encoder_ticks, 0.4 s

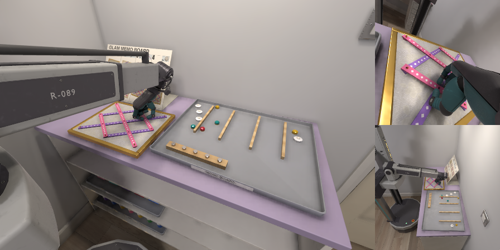R joints -10 76 183 25 -104 -135, 582 155 19, -2 -2 -100, -83 56 0, 0, tips 18 33 104, 20 60 104, 7 33 76, -8 30 69, -17 31 61. Torso joints 674. Base. Camera 124 -349 458, 69 42 -58, 51 -86 -1
1939,2918,183,2330,859,507,0,18,33,104,20,60,104,7,33,76,-8,30,69,-17,31,61,674,0,0,2048

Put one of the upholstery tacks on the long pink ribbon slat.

1939,2918,183,2330,860,507,5,18,30,104,19,65,105,6,35,83,-8,30,71,-17,31,63,674,0,0,2048
